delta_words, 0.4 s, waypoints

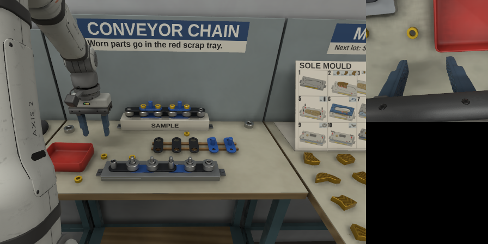R -262 382 595, 1 100 -1, -100 1 -2, 54. Camera 457, 1 50 87, 100 -2 0

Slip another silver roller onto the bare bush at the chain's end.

R left 119 down 25 away 94 tipleft 1
